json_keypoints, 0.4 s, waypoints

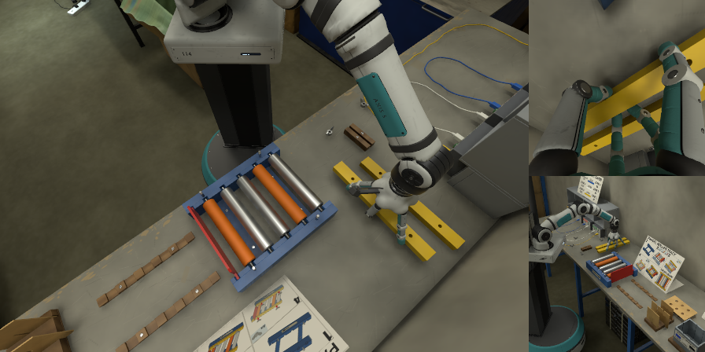R 509 516 48, -3 3 -100, -65 76 4, 33, tips 0 -25 146, 90 -29 145, 14 20 146, -14 20 146, -100 -33 140. Camera 759 256 721, -43 -10 -90, -9 99 -7
{"arm": {"points": [512.7, 512.7, 167.5, 526.5, 496.3, 46.5, 491.7, 536.5, 48.8], "thumb": [0.0, -24.8, 146.2], "index": [90.4, -28.9, 144.6], "middle": [14.1, 20.0, 145.9], "ring": [-14.3, 19.9, 145.7], "little": [-100.2, -32.6, 139.8]}}

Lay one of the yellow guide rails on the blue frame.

{"arm": {"points": [525.2, 482.0, 251.2, 528.2, 473.4, 130.0, 516.8, 510.2, 133.3], "thumb": [0.0, -10.5, 139.0], "index": [90.1, -28.7, 144.8], "middle": [8.9, 9.2, 140.8], "ring": [-9.2, 9.1, 140.6], "little": [-99.7, -32.2, 140.6]}}
